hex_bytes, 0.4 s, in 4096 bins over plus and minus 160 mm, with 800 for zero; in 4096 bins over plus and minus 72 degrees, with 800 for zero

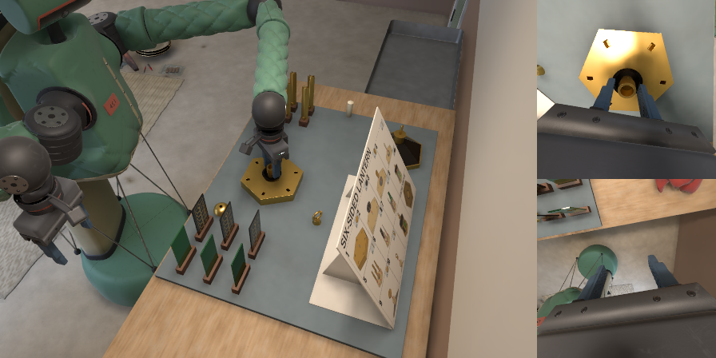R -393 644 422, 0 100 0, -30 0 -96, 72. L -20 843 782, 0 100 0, -49 0 87, 40. Base. Camera 918, -3 75 66, 100 3 0

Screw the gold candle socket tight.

80080080080080080057D8058017FF7FA7FE2E6A30800800800
